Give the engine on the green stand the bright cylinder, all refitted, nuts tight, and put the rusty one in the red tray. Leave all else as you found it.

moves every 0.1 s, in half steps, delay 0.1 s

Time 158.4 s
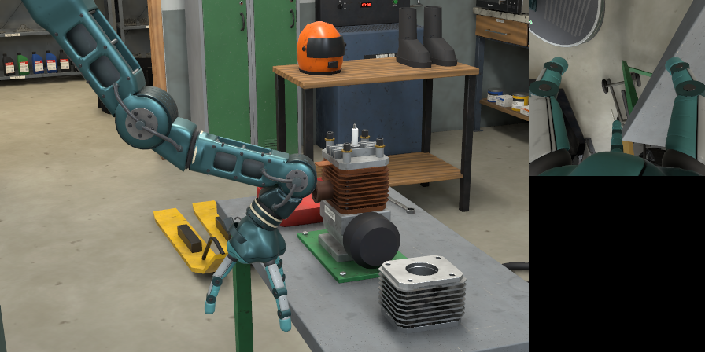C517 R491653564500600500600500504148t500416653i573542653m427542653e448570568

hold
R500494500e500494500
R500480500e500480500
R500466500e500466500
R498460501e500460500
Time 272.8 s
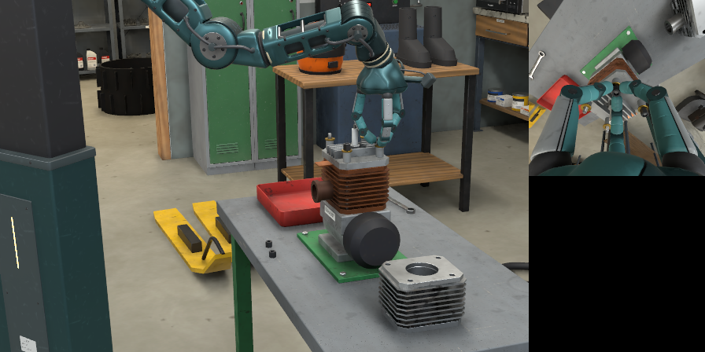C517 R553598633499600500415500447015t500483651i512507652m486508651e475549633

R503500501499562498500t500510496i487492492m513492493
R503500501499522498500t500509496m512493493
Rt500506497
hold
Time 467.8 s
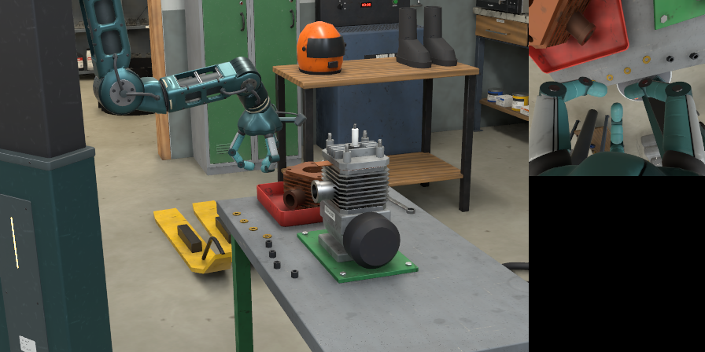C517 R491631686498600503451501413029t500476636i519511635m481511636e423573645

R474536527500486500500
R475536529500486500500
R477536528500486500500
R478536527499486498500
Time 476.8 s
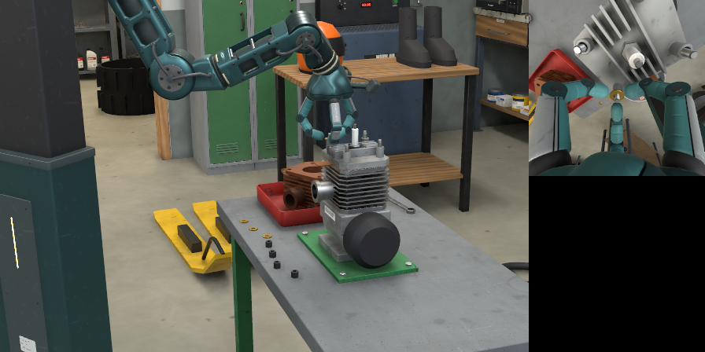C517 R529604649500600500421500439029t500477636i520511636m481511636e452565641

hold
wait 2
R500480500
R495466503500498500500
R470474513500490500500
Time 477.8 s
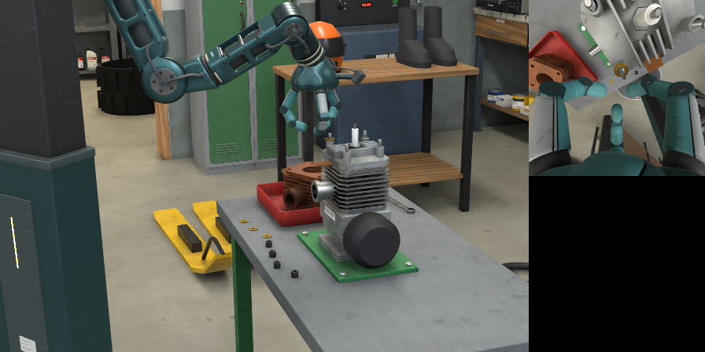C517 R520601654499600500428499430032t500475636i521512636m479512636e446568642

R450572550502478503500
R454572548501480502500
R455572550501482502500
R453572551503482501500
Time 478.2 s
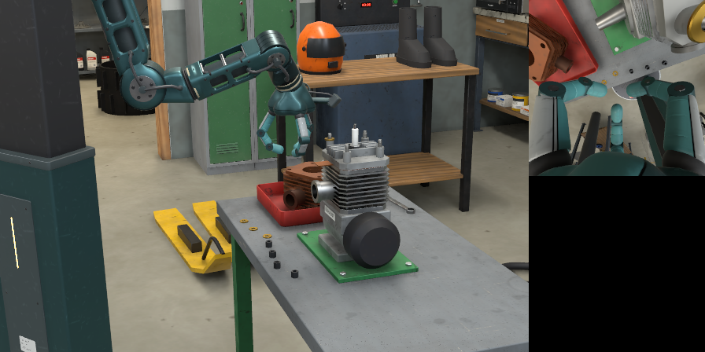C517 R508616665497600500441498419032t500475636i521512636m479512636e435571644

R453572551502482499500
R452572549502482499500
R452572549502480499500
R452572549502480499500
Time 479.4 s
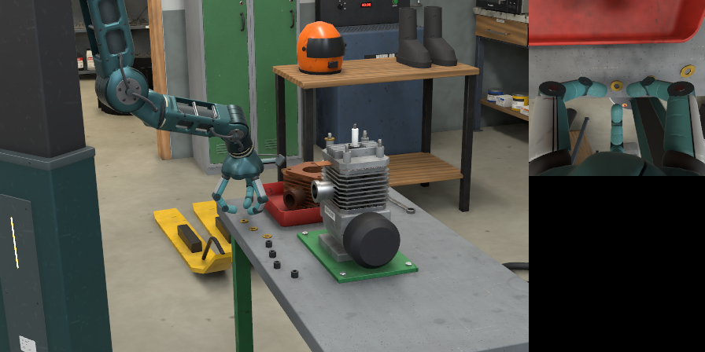C517 R482657692499600499474499403032t500475636i521512636m479512636e424572646

hold
hold
R500508500
R500518500
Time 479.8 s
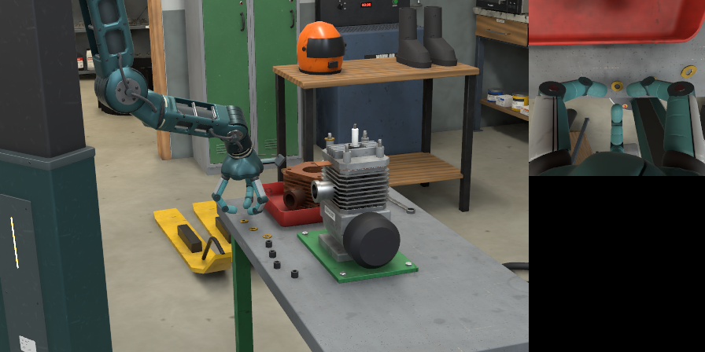C517 R482657692500600500474500403032t500475636i521512636m479512636e424573646

R502522499
R503520501
R501516502
R500514500
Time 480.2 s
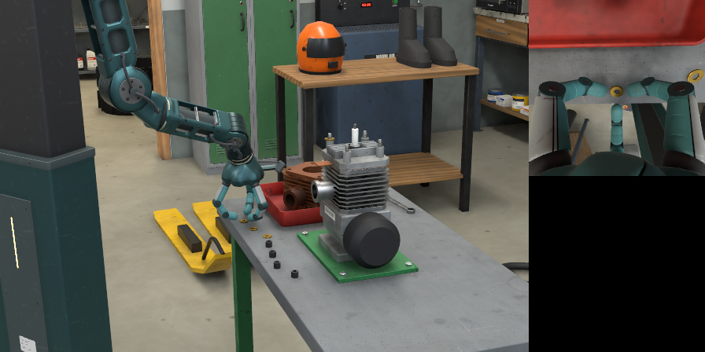C517 R482661692500600500474500403032t500475636i521512636m479512636e426572647

R499510498
hold
R500500500
Rt500503500i498499500m502499500
Rt500505500i496498500m504498500
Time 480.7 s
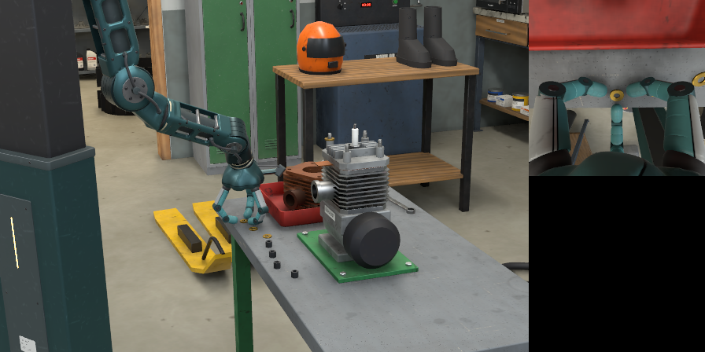C517 R482663692500600500474500403032t500475636i521512636m479512636e427572648

Rt500505500
Rt500504500i496498500m504498500
Rt500503500i496498500m504498500
Rt500503500i496498500m504498500
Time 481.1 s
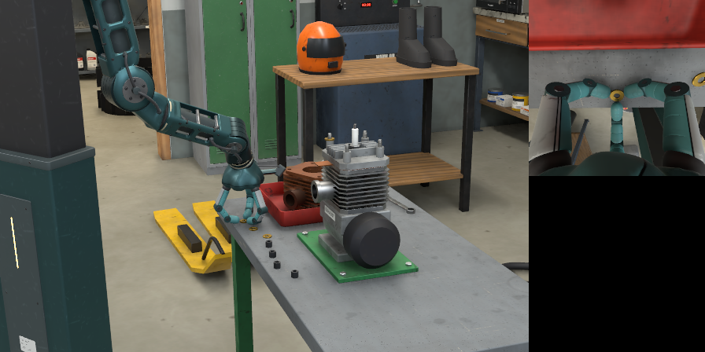C517 R482664692500600500474500403022t500481636i517510636m483510636e427572648

Rt500503500i496498500m504498500
Rt500504500i496498500m504498500
Rt500499500i500500501m500500501
Rt500501499i498499498m503498498
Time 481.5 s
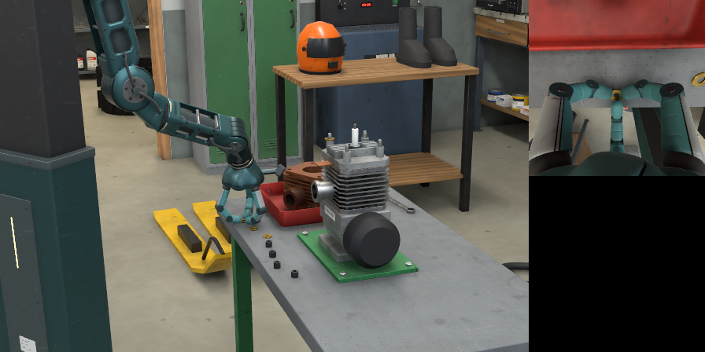C517 R482663692500600500474500403015t500484637i514508637m486508637e427572648

Rt500502498i496498497m505497496
Rm504498497
hold
hold
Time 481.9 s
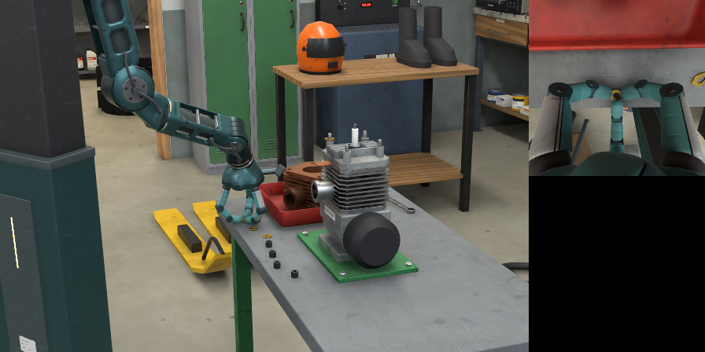C517 R482663692500600500474500403015t500484636i513508636m487508637e427572648

R500490500
R500480500
R503474501
R510472497500502500500
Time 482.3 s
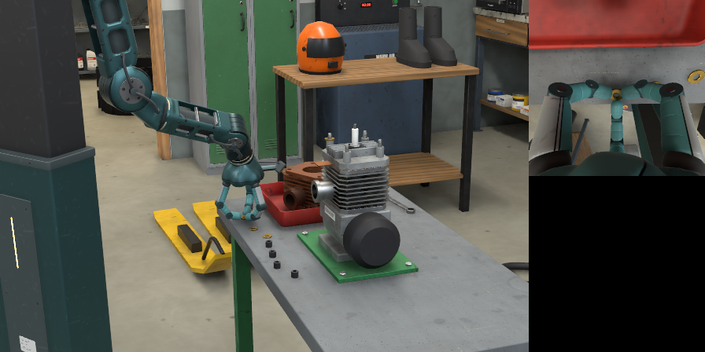C517 R482661692500600500474500403015t500484636i513508636m487508637e426572647

R523460489498506501500
R538450482499510503500
R551438477501512502500
R560430472500514500500
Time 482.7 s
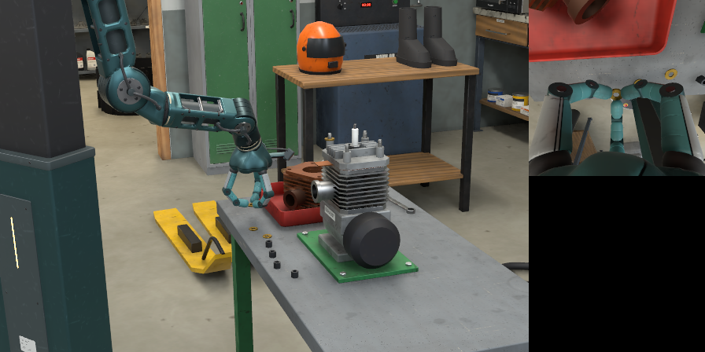C517 R488651689499600500469500405015t500484636i513508636m487508637e426572646

R562430468498514501500
R564430467498514501500
R565430469498514501500
R565430469498514501500
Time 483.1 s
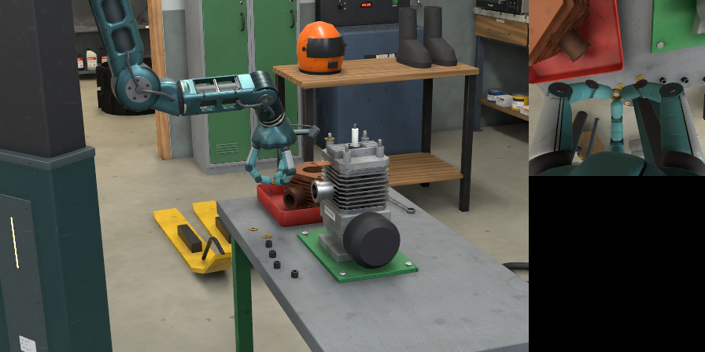C517 R502635682499600500459500409015t500484636i513508636m487508637e431572647

R564432467497514499500
R562432464497514499500
R562432464498514501500
R564432463498514501500
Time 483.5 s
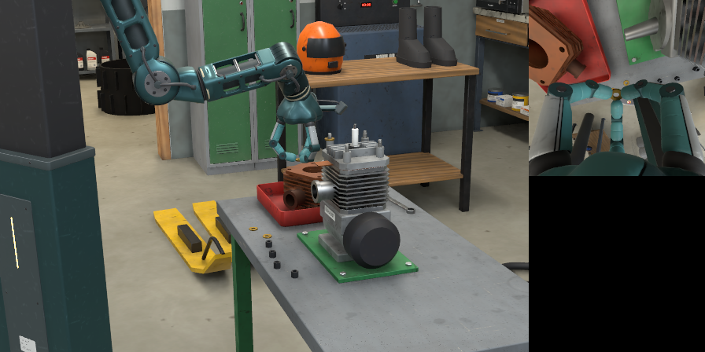C517 R516620674499600499449499414015t500484636i513508636m487508637e442569647

R563434461499516498500
R564436458499516498500
R564438455499516498500
R565440453499516498500
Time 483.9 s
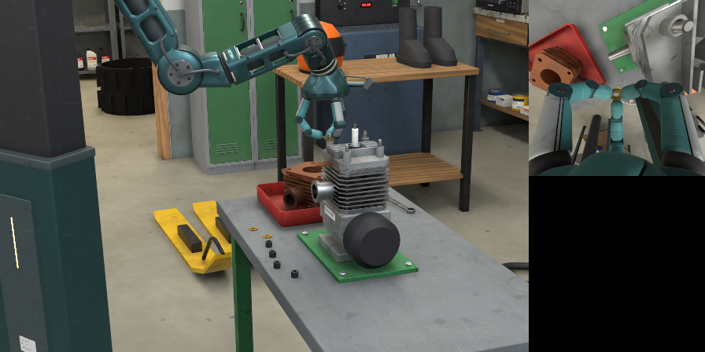C517 R530605665499600499440499420015t500484636i513508636m487508637e454564646

R566450450502518499500
R564464451502520499500
R550482459499518498500
R536496470499512498500
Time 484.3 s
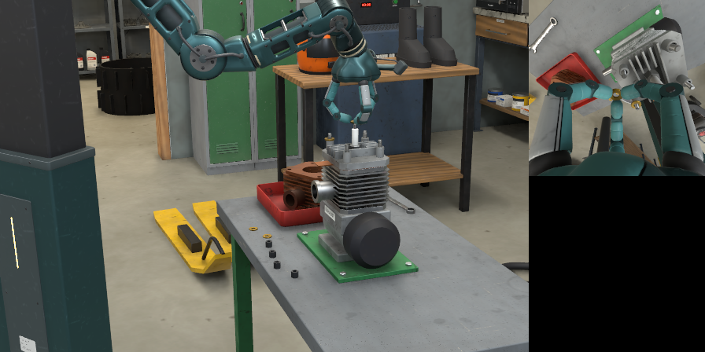C517 R544596654500600500429500430015t500484636i513508636m487508637e467556643

R519502484
R505500497500502500500
hold
hold
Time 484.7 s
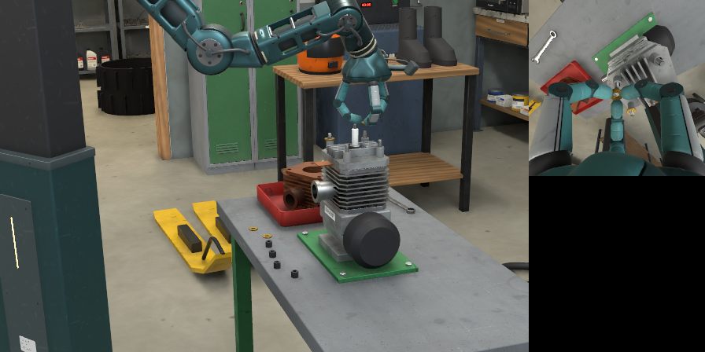C517 R548596651500600500426500433015t500484636i513508636m487508637e471553641

R497510499
R497520499
R497520499
R500516500
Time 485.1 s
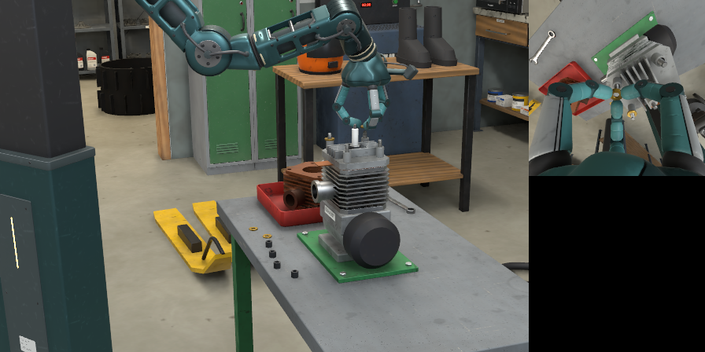C517 R547598651500600500426500433015t500484636i513508636m487508637e470554641

R500514500
R498514501
R498516501
R500516500i498498498m503498498
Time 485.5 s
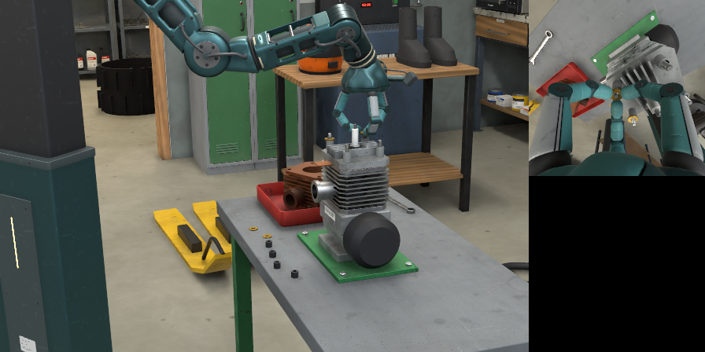C517 R547602651500600500426500433015t500484636i513508636m487508637e469554641

R500510500t500501499i499499499m501499499
Rt500499500i501500500m499500500
Rt500498500i501501500m499501500
Rt500497500i502501500m498501500
Rt500496500i504502500m496502500
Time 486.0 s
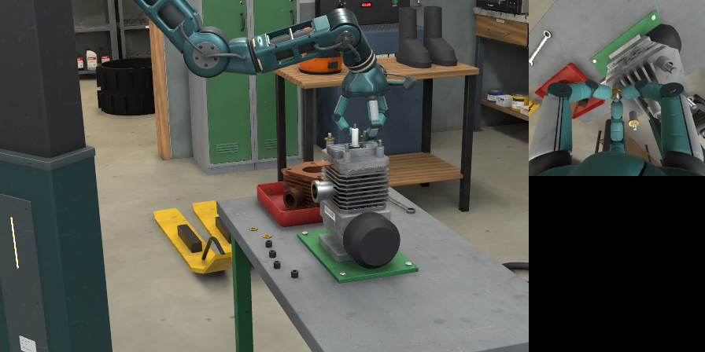C517 R547603651500600500426500433017t500483636i514508636m486508636e469555641

Rt500494500i507504500m493504500
hold
hold
hold
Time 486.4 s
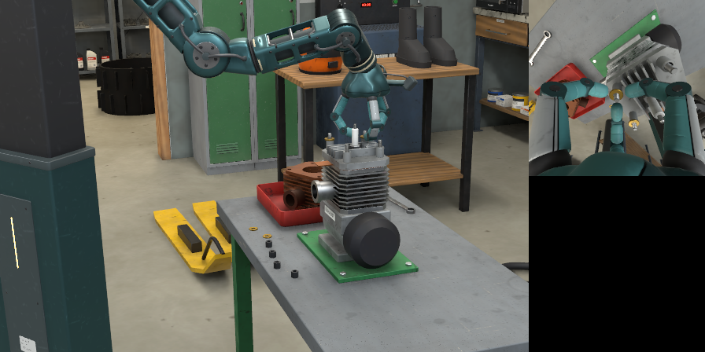C517 R547604651500600500426500433030t500477636i520511636m480511636e469555641

hold
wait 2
R498480501
R495462503500496500500
R477464520497484499500
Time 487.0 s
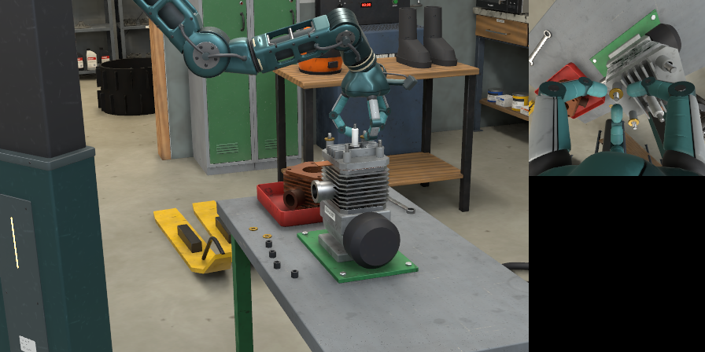C517 R547602651500600500426500433033t500476636i521512636m479512637e469555641

R458482539493474500500
R440510552491468501500
R428534556494468501500
R425550553497468502500
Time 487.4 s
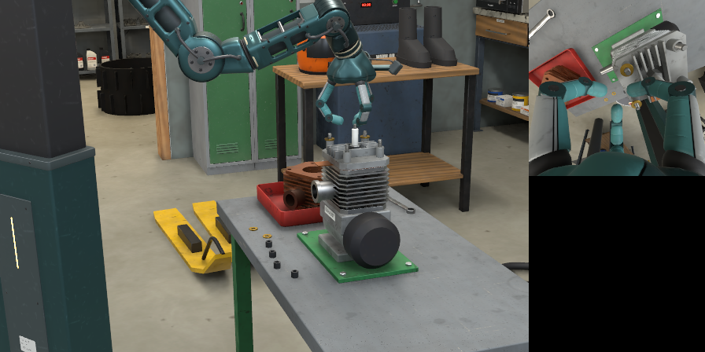C517 R539598658501600496438497421033t500476636i521512636m479512637e464558644

R428558547499470503500
R428566540500474504500
R430572534502476503500
R431576529501476502500
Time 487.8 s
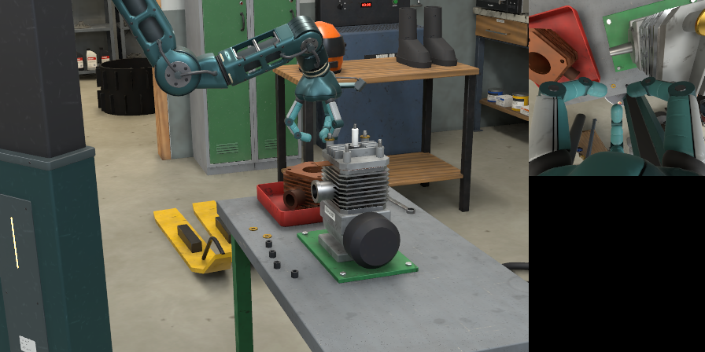C517 R523611669500600494458495410033t500476636i521512636m479512637e451565647

R433578523503478501500
R435580520504478502500
R435582515504478502500
R436584514504480502500
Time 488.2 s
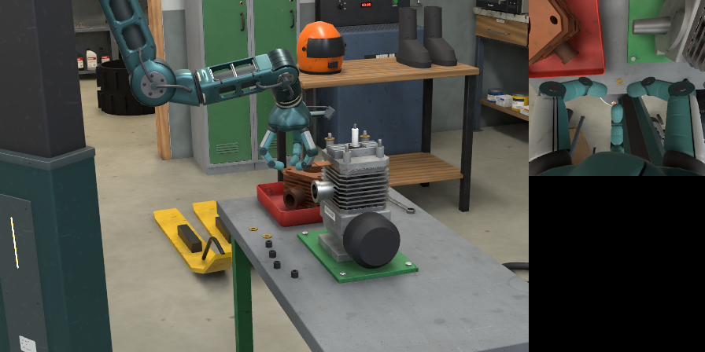C517 R508628675500600495475495403033t500476636i521512636m479512637e439570647

R438584513505480501500
R442582511504480500500
R446578511504482500500
R458564508504486500500
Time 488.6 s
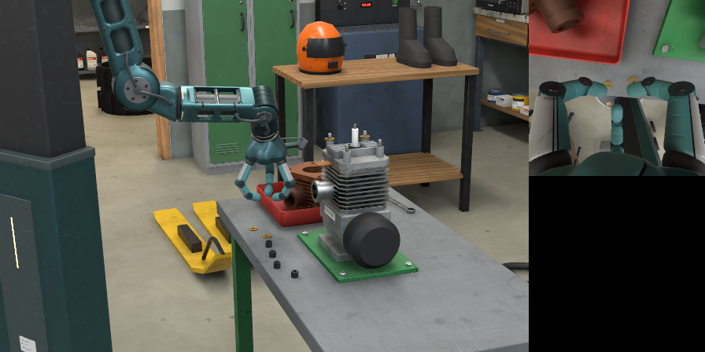C517 R494647677500600498490498401033t500476636i521512636m479512637e431572646

R472546503502490499500
R487522501502494499500
R496506500
R500500500
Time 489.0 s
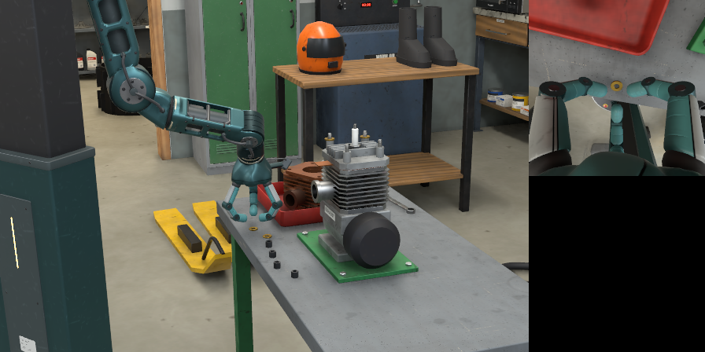C517 R487657679500600500498500400033t500476636i521512636m479512637e429572646

hold
hold
R503508501
R503518501
R500522500
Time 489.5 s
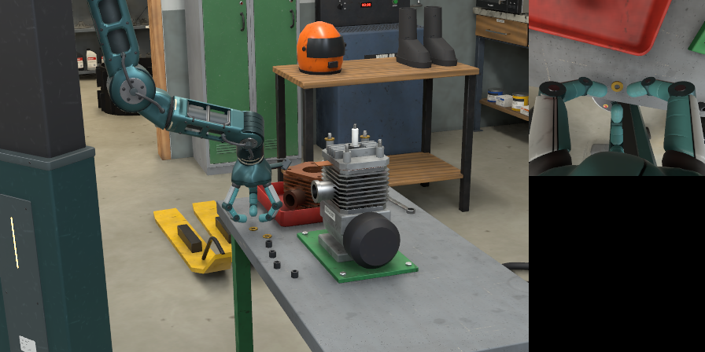C517 R487658679500600500498500400033t500476636i521512636m479512637e430572646

R500520500
R500518500
R500514500
R500508500
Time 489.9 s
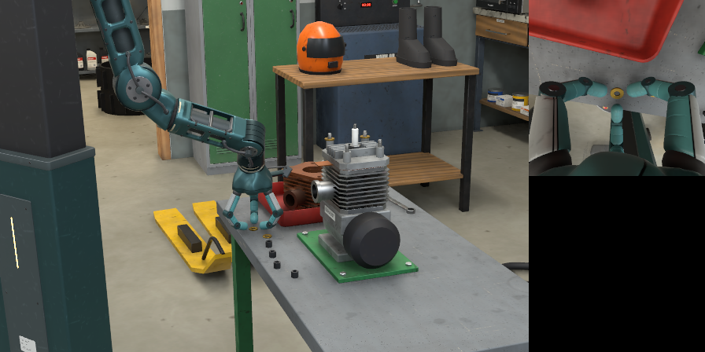C517 R488662679500600500498500400033t500476636i521512636m479512637e432571646

hold
hold
Rt500503500i498499500m502499500
Rt500505500i496498500m504498500
Rt500505500m504498500
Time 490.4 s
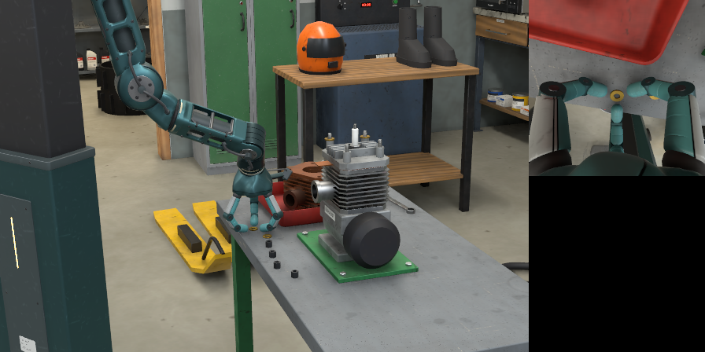C517 R488663679500600500498500400032t500476636i521512636m479512636e433571647

Rt500504500i496498500m504498500
Rt500503500i496498500m504498500
Rt500503500i496498500m504498500
Rt500503500i496498500m504498500
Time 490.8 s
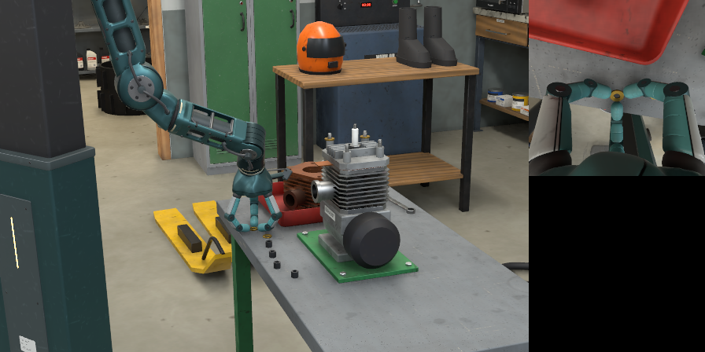C517 R488663679500600500498500400021t500482636i516509636m484509636e433571647

Rt500504500i496498500m504498500
Rt500504500i496498500m504498500
R497502499t500500499i498499498m502499498
Rt500502497i496497496m505497496
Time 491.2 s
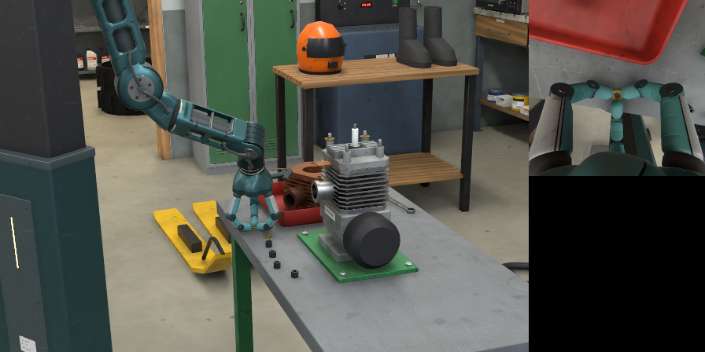C517 R488663679500600500498500400015t500485637i514508637m486508637e433571647

hold
R500502500m504498497
hold
hold
R500490500
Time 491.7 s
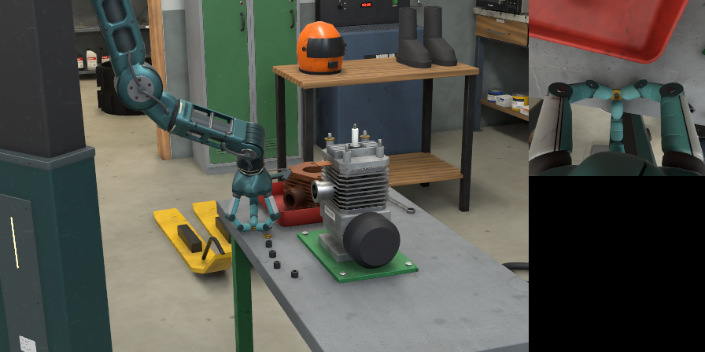C517 R487663679500600500498500400015t500484636i513508636m486508636e433571647

R500480500
R504474500
R509470499
R520458495500504504500
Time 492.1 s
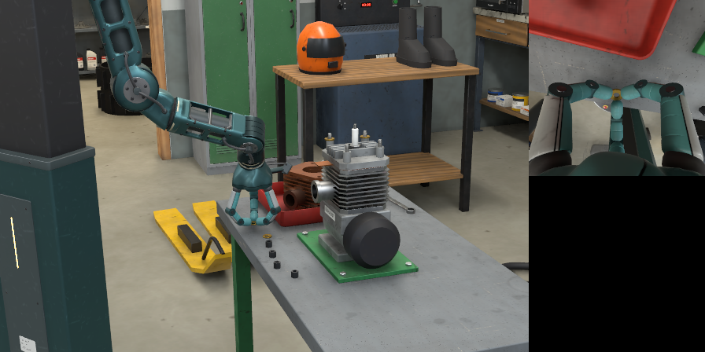C517 R488659679500600500498500400015t500484636i513508636m486508636e431572646

R533444492501506506500
R548430491501506506500
R555422487501506506500
R560420483501508506500
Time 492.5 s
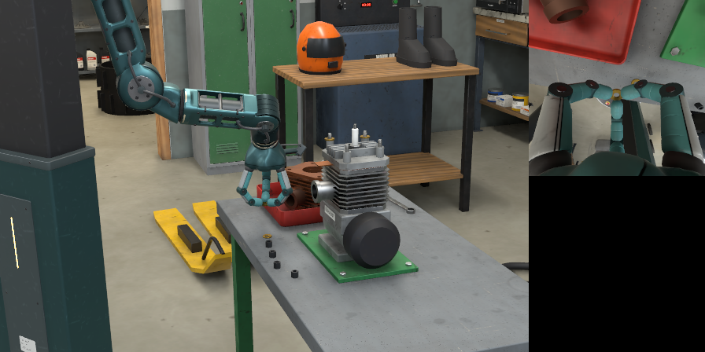C517 R496646677496600501494501400015t500484636i513508636m486508636e434571646

R561422481501508506500
R562424480499508505500
R563426477498508504500
R564426474499508503500
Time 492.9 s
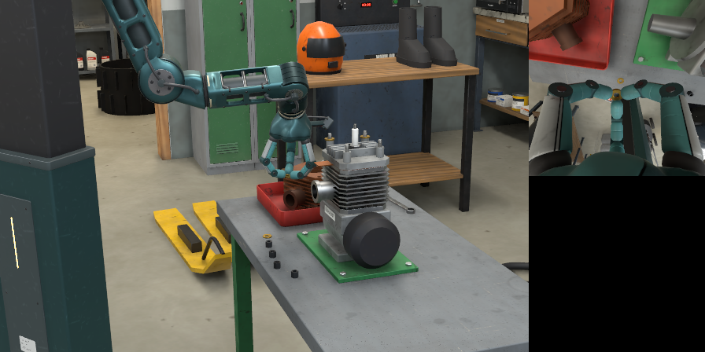C517 R509628673493600502488501401015t500484636i513508636m486508636e445568646

R564428472499510503500
R564430467498510501500
R562430464498510501500
R562434459497510499500
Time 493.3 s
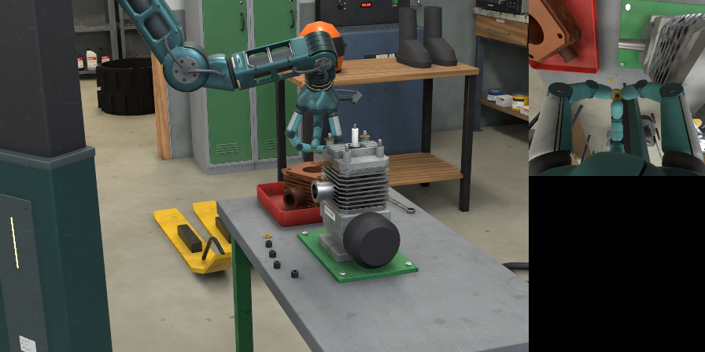C517 R524612666491600502481500402015t500484636i513508636m487508636e458562645

R563438456497510499500
R564440451499510498500
R564444446498512497500
R562452440497512495500
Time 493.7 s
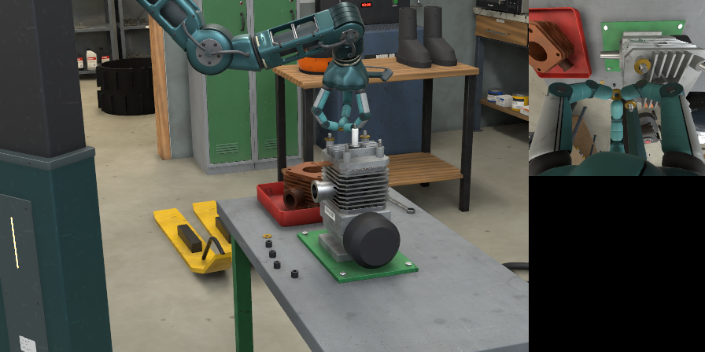C517 R538599655492600502473500404015t500484636i513508636m487508636e471553641

R559462435499512494500
R553482427499512494500
R544502428498512492500
R528516442498510492500
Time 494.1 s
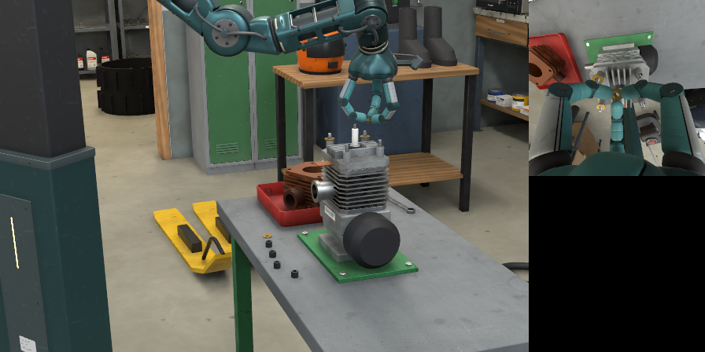C517 R550593640496600501464499407015t500484636i513508636m487508636e480544634

R513520460499508494500
R503514482i497497497m503497498
R500506496
R500502500499500498500
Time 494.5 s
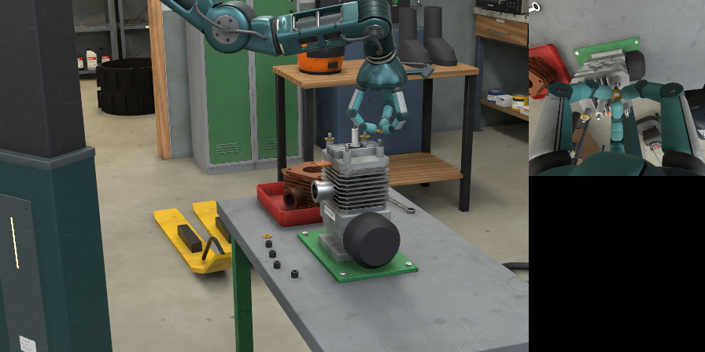C517 R553596633500600501460500408015t500484636i513508636m486508636e481541629

R500500500i497497498m503497498
Ri497497498m503497498
Ri497497498m503497498
R498508501i497497498m503497498
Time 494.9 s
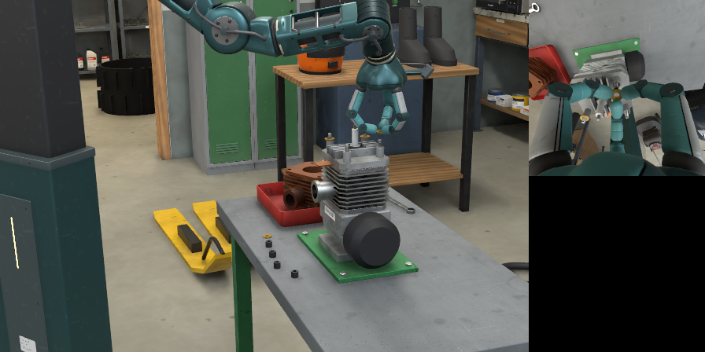C517 R553596633500600500460500408015t500484636i513508636m487508636e481542629

R498516501i497497497m503497497
R498518501i497497497m503497497
R498516501i497497497m503497498
R500514500i497497498m503497498
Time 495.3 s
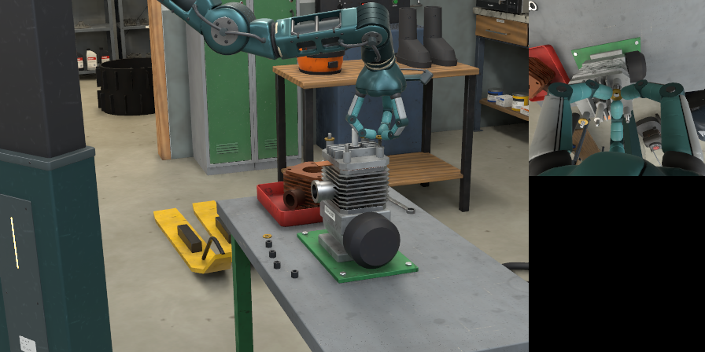C517 R553599633500600500460500408015t500484636i513508636m486508636e481542630

R500512500i497497498m503497498
R500514500i497497498m503497498
R500516500t500502498i498498498m502497498
R501510502t500501499i499499499m501499499
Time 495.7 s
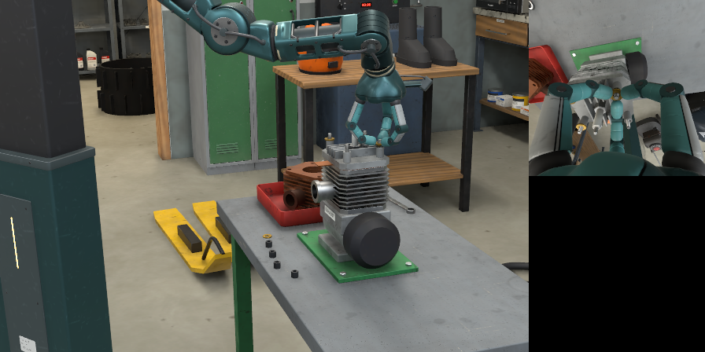C517 R553603633500600500460500408015t500484636i513508636m486508636e481542630

Rt500499500i501500500m499500500
Rt500498500i501501500m499501500
Rt500497500i502501500m498501500
Rt500494500i506503500m494503500
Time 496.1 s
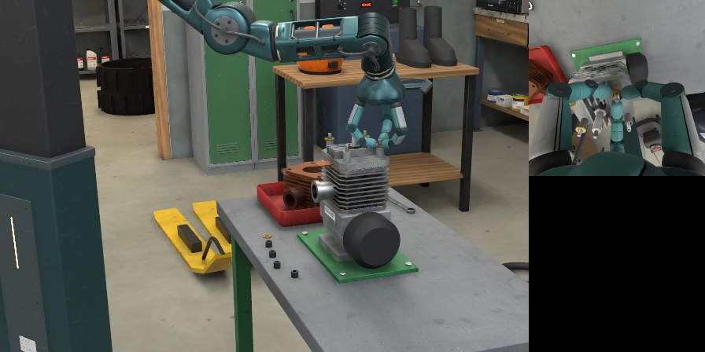C517 R553603633500600500460500408017t500482636i514508636m486508636e481542630

Rt500494500i506504500m494504500
hold
hold
hold
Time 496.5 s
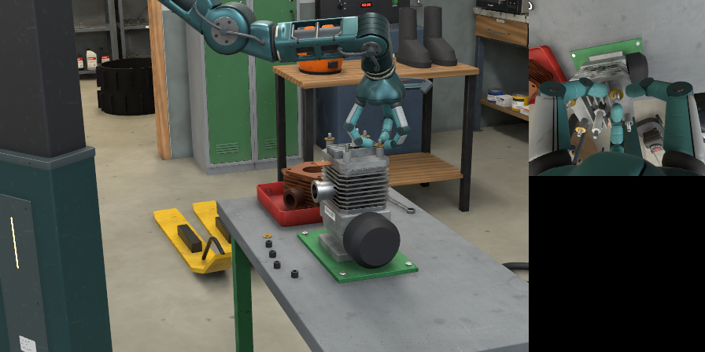C517 R553603633500600500460500408031t500476636i520512636m480512636e481542630

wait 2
R497480499
R494458501
R475446505502500503500
R452446512502498508500
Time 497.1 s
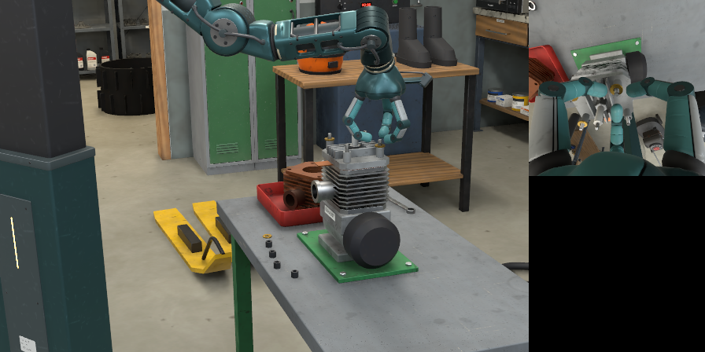C517 R552599633500600500460500408031t500476636i521512636m479512636e480543630

R426460525502496511500
R411478538502496511500
R408506545502496511500
R411532545501496509500
